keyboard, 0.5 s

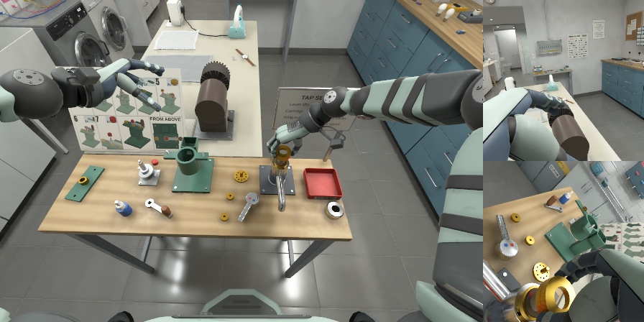R 126 489 394, -1 100 0, -100 -1 0, 40, tips 12 13 104, 20 65 105, 5 68 105, -8 36 47. L -181 271 398, 73 64 24, 10 24 -97, 81, tips 13 11 103, 20 -89 104, 5 -89 105, -8 -34 55. Base. Head 0 53. Camera 644, 0 80 60, 100 0 0

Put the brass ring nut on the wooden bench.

R> d27 r20 s44 e2 x15 thumb 1 -1 1 index 0 2 1 middle 0 1 0
